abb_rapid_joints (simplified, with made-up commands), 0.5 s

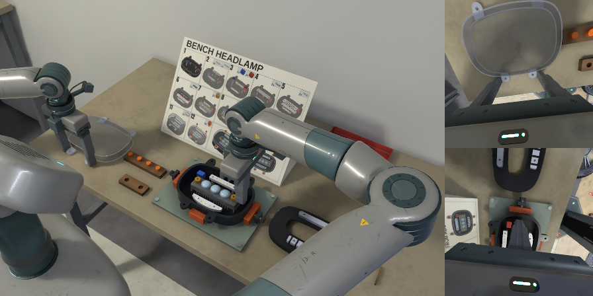R joints 109 24 -98 113 -74 84 -9, 507 -56 63, -1 -1 -100, -99 -10 1, 0. L joints 127 87 -119 137 97 -94 55, 365 429 15, 0 0 -100, 10 -99 0, 98. Torso joints 560. Camera -14 -396 840, 57 44 -70, 63 -78 2
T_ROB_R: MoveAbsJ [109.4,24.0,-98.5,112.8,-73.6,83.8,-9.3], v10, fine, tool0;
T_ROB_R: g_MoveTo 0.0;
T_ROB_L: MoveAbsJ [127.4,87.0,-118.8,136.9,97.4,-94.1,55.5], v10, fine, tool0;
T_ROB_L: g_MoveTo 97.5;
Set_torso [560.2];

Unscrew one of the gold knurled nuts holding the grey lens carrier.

T_ROB_R: MoveAbsJ [109.5,25.5,-97.7,116.6,-74.0,83.0,-6.9], v40, fine, tool0;
T_ROB_L: MoveAbsJ [127.5,87.1,-118.7,137.2,97.4,-94.2,55.6], v10, fine, tool0;
T_ROB_L: g_MoveTo 87.5;
